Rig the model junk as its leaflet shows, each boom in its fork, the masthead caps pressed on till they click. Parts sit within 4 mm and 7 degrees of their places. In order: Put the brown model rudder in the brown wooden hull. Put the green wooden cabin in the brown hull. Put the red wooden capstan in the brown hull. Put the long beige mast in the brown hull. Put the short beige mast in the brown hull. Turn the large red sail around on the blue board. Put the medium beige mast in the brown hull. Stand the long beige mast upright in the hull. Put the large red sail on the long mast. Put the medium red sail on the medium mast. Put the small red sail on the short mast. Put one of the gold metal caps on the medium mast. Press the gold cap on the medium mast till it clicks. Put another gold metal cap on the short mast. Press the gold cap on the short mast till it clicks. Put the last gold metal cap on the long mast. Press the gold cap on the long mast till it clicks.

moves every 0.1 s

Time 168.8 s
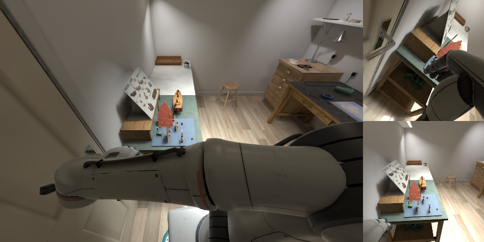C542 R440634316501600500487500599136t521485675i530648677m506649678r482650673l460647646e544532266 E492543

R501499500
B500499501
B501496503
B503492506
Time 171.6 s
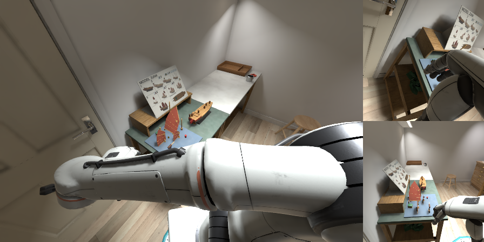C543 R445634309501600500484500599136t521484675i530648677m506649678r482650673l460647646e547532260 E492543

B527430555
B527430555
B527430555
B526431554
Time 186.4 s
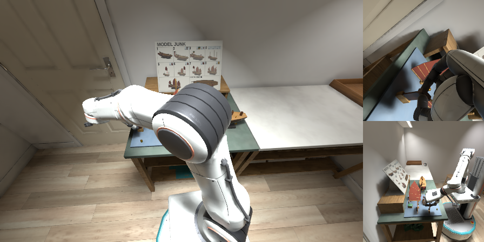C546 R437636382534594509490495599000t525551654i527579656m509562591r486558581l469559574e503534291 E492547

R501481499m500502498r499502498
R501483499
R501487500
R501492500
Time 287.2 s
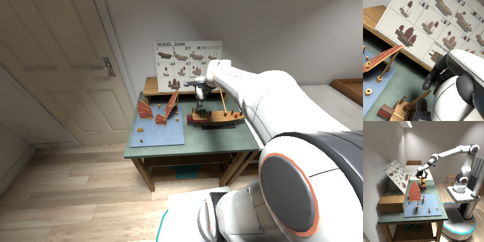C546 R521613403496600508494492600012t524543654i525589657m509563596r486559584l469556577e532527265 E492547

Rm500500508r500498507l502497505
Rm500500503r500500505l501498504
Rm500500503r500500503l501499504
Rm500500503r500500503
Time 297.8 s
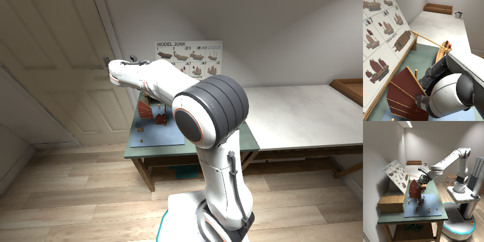C546 R474609409502587549600497501000t521558676i533575677m507575677r486560580l469559573e509534298 E492547

R491496499501500493500r500502499
R497497499
hold
hold
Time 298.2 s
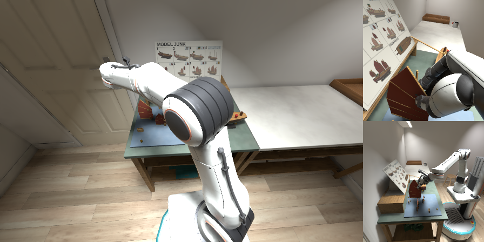C546 R472608409507586550600491501000t521558676i533575677m507575677r486561579l469560572e505535300 E492547

hold
Rm501486493l502498502
hold
Rl502498502
Rl501498502
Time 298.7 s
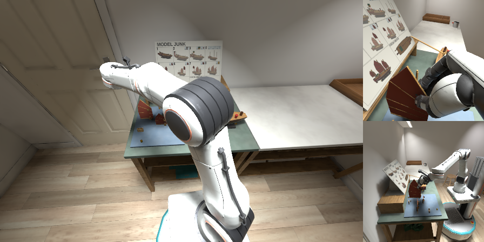C546 R472608409507586550600491501000t521558676i533575677m510575677r486561580l470557574e505535299 E492547

hold
Rl502498502
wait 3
R501490499
R501479500
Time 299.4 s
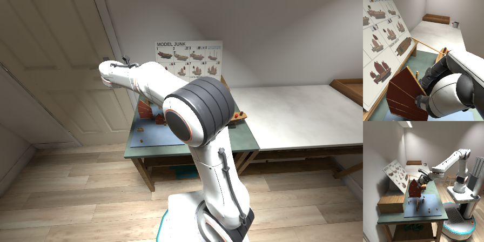C546 R472605409507586550600491501000t521558676i533575677m510575677r486561580l471555575e506535299 E492547

R501466500500498500500
R502460501500496500500
R502463503501491500500
R501472506501485500500
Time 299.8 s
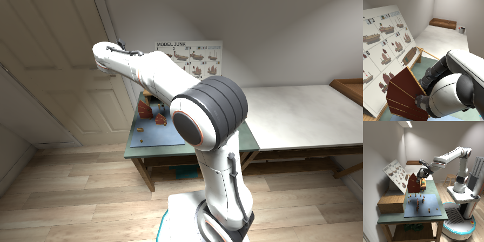C546 R472590411502586551599491512000t521558676i533575677m510575677r486561580l471555575e509533296 E492547

R501483507501483500500
R501492507501482500500
R501497507501482500500
R502497507501482500500
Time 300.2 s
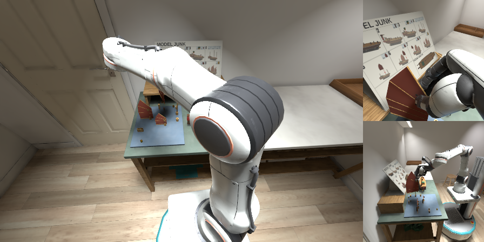C546 R471587415489586549592491538000t521558676i533575677m510575677r486561580l471555575e517529289 E492547

R501497508501482500500
R501497508501482500500
R501498507500482500500
R501497507500482500500
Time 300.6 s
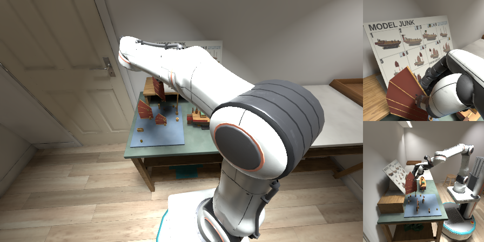C546 R470586418476587544578490561000t521558676i533575677m510575677r486561580l471555575e523528284 E492547

R501497508501482501500
R501497508501482501500
R501498508501483500500
R500497509501483500500
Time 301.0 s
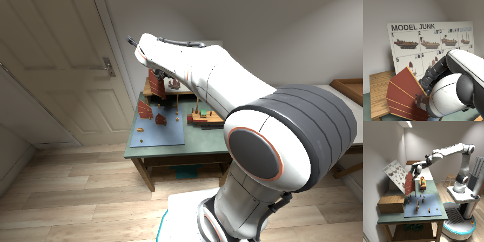C546 R469585422466587536559490580000t521558676i533575677m510575677r486561580l471555575e527527280 E492547

R500498509501482501500
R501497509501482501500
R501497509501482501500
R500497509501482501500
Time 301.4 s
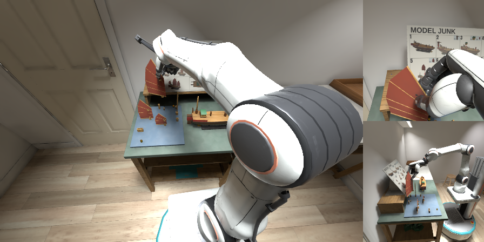C546 R468585425457586525535490593000t521558676i533575677m510575677r486561580l471555575e528527281 E492547

R500497509501483500500
R500498509501483500500
R500505509500483501500
R500513510500484501500
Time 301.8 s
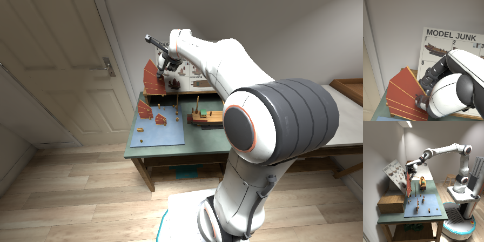C546 R467586429452587513510490599000t521558676i533575677m510575677r486561580l471555575e528528287 E492547

R500528509501486501500
R500542506501490502500
R500546503500495502500
R501542501
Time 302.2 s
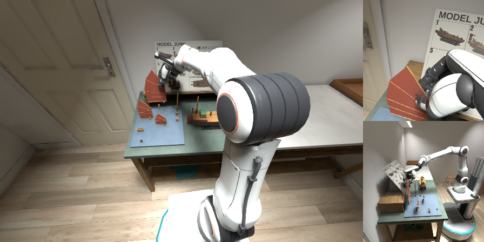C546 R467603431450586507496490599000t521558676i533575677m510575677r486561580l471555575e527530295 E492547

R501533499501500501500
R501524499
R501512499
hold
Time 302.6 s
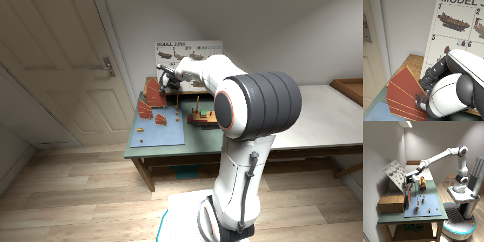C546 R467612431450586508497489599000t521558676i533575677m510575677r486561580l471555575e527530297 E492547

hold
hold
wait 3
R500498498
hold
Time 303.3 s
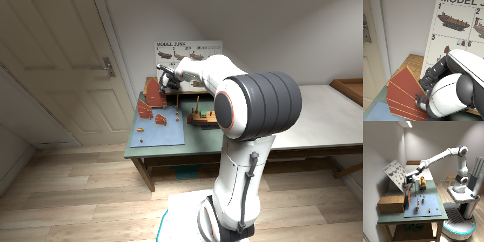C546 R467612431450586508497489599000t521558676i533575677m510575677r486561580l471555575e527530297 E492547

hold
hold
R500502501499500500500
R499505503
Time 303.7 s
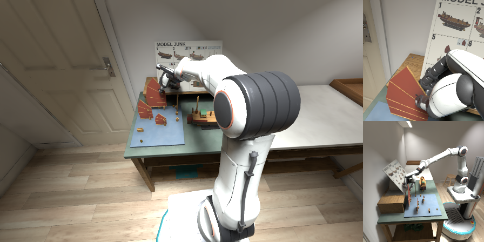C546 R466612432450586507497490599000t521558676i533575677m510575677r486561580l471555575e526530298 E492547

R499506502
R500505500
R501504499
R501503499
